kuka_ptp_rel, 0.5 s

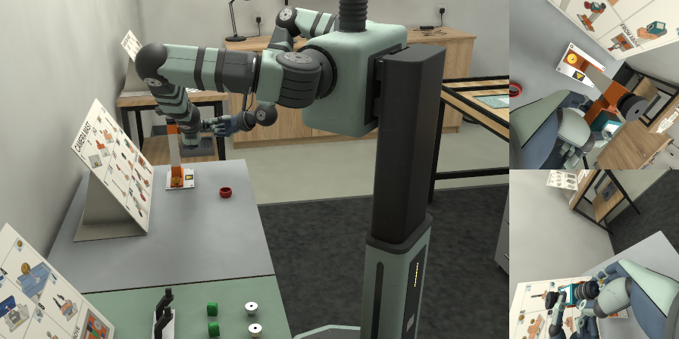R joints 103 2 40 111 25 72 113, 533 21 184, 71 70 5, 54 -51 -67, 21, tips 13 16 105, 12 62 105, 5 37 62, -8 34 56. L joints 103 36 41 106 -4 13 98, 568 59 181, 64 -76 0, -3 -2 100, 33, tips 12 -14 104, 20 -59 106, 4 -59 106, -8 -37 47. Torso joints 822. Base. Camera -513 1085 710, 57 -71 -42, -79 -62 -3

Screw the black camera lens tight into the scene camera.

R: GRIP(0.0)
R: SET_thumb({thumb_x 1.1, thumb_y 15.8, thumb_z -3.7})
R: SET_index({index_x 1.8, index_y -16.5, index_z -3.4})
R: SET_middle({middle_x 0.0, middle_y -0.1, middle_z -3.2})
R: SET_ring({ring_x 0.0, ring_y -0.6, ring_z -2.8})
L: GRIP(18.0)
